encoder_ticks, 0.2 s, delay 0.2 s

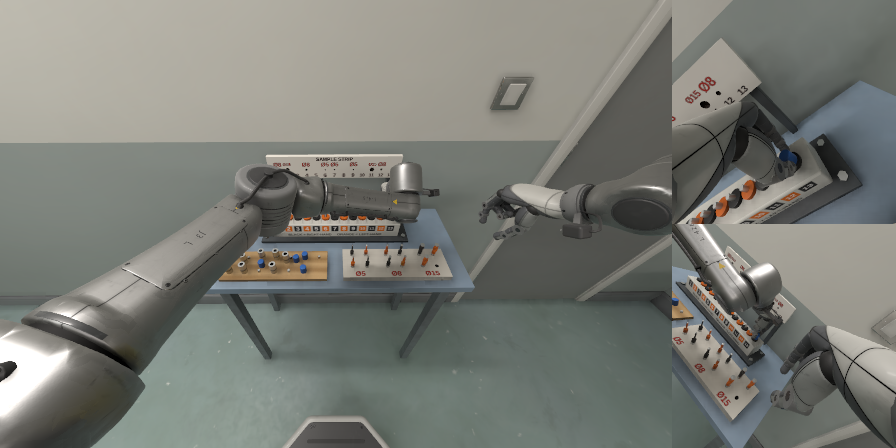R joints 17 107 -21 121 -91 29 -163, 509 -359 231, 19 7 -98, 92 34 21, 17, tips 15 28 134, 17 73 135, 7 47 80, -11 44 72. L joints 87 4 -90 64 50 -68 91, 731 -189 86, 4 1 -100, -100 -1 -4, 5, tips 16 -35 134, 17 -64 135, 7 -49 67, -11 -47 60. Torso joints 723. Base. Head 0 43. Camera 135 -3 594, 72 0 -69, 0 -100 0
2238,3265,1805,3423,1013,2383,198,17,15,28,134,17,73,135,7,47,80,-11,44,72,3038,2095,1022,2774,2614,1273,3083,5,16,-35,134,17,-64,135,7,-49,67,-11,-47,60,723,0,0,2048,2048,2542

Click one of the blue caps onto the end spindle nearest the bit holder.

2236,3273,1805,3426,1016,2377,200,17,15,28,134,16,74,135,6,47,80,-11,44,72,3041,2103,1029,2789,2615,1266,3086,0,18,-57,126,21,-43,127,7,-49,68,-11,-47,60,723,0,0,2048,2048,2541
